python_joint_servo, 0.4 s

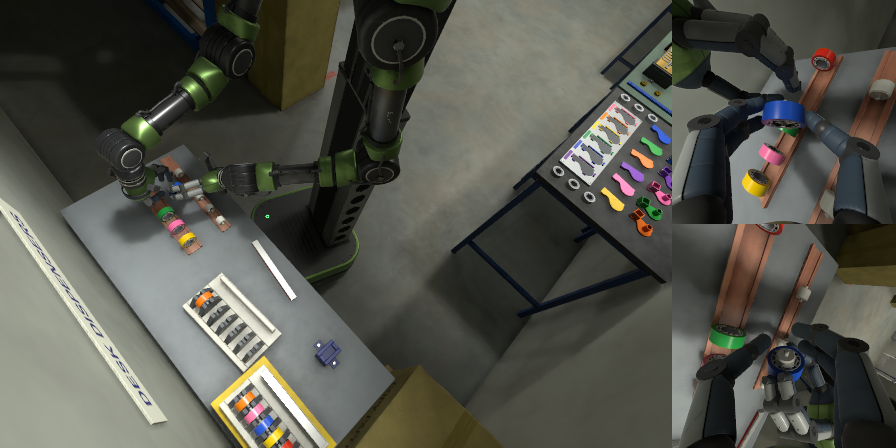R joints -29 28 57 6 -78 158, 515 13 960, -36 -37 -86, -52 -68 52, 26, tips 0 -23 145, 12 17 145, -12 23 147. L joints -21 -18 94 36 -44 13, 479 35 955, 89 -26 -37, -45 -61 -65, 40, tips 0 29 145, 12 -28 146, -12 -28 146. Torso joints 828. Base. Camera 437 651 1916, -32 -34 -89, -90 40 17
right.servo_j([-0.514, 0.490, 0.992, 0.104, -1.353, 2.754])
right.gripper.move(0.026)
right.move_thumb(0.000, -0.023, 0.145)
right.move_index(0.012, 0.017, 0.145)
right.move_middle(-0.012, 0.023, 0.147)
left.servo_j([-0.361, -0.311, 1.648, 0.637, -0.760, 0.235])
left.gripper.move(0.040)
left.move_thumb(0.000, 0.029, 0.145)
left.move_index(0.012, -0.028, 0.146)
left.move_middle(-0.012, -0.028, 0.146)
torso.move(0.828)
base.move(0.000, 0.000, 0.000)

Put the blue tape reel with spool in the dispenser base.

right.servo_j([-0.518, 0.565, 0.828, 0.105, -1.263, 2.749])
right.gripper.move(0.027)
right.move_index(0.012, 0.022, 0.146)
right.move_middle(-0.012, 0.022, 0.147)
left.servo_j([-0.394, -0.285, 1.706, 0.450, -0.918, 0.432])
left.gripper.move(0.025)
left.move_thumb(0.000, 0.015, 0.141)
left.move_index(0.012, -0.016, 0.143)
left.move_middle(-0.012, -0.017, 0.144)
